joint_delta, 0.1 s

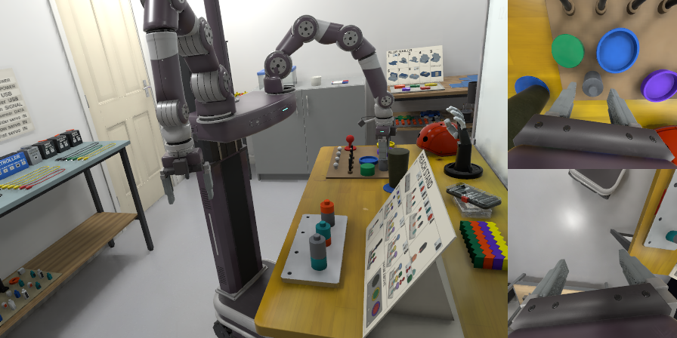R joints 66 28 11 132 -1 8 -14, 174 -444 982, 0 -1 -100, 78 62 0, 94. L joints 32 44 52 63 -1 20 -23, 396 398 824, 1 1 -100, -15 99 1, 58. Torso joints 804. Base. Camera 850 -964 1364, -61 70 -37, 79 60 -13

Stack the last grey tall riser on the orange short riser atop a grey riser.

R500505492504499498500500 L500540520445500494500500 B500500500
